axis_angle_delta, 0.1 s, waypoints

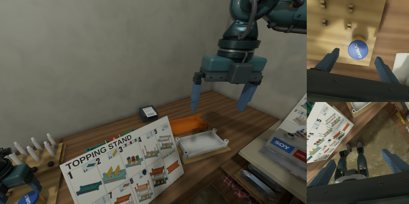R 383 -163 1264, 0 0 -100, 0 -100 0, 110. L 313 460 940, 0 1 -100, 35 -94 -1, 85. Base. Camera 119 1 1431, 86 1 -51, 1 -100 0

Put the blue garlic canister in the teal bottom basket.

right position: 0.0 0.0 0.0
left position: 0.0 0.0 -0.4; rotation: -0.99 0.01 0.15 0.8
base: 0.0 0.0 0.0
